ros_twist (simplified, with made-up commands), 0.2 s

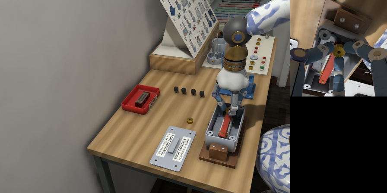R 327 54 83, 0 0 -100, -99 13 0, 19, tips 0 -17 147, 16 9 147, -14 9 147. Base. Camera 235 748 638, 39 -71 -59, -90 -42 -10

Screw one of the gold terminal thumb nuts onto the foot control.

twist: {linear: {x: -0.002, y: -0.003, z: 0.000}, angular: {x: 0.00, y: 0.00, z: -1.70}}
gripper: {position: 0.002}
thumb: {thumb_x: 0.000, thumb_y: 0.025, thumb_z: -0.010}
index: {index_x: -0.029, index_y: -0.016, index_z: -0.021}
middle: {middle_x: 0.031, middle_y: -0.020, middle_z: -0.014}
cmd_vel: {linear: {x: 0.000, y: 0.000}, angular: {z: 0.00}}
